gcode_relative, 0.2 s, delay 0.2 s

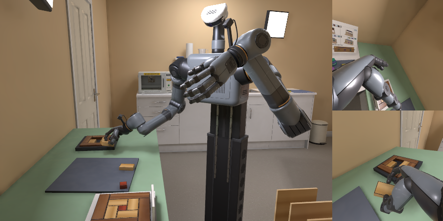R 368 -499 74, 63 -23 -74, -39 -92 -4, 19, tips 17 22 108, 26 71 109, 6 45 64, -14 43 56. L 585 180 469, 25 -87 -43, -84 -42 35, 96, tips 17 13 122, 29 -106 123, 6 -107 125, -18 -107 121. Base. Camera 1163 553 524, -77 -61 -20, -62 78 0

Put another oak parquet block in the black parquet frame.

T1 G91 G1 X-11.6 Y-26.8 Z-2.0 A2.4 B3.7 C-6.2 S4.1
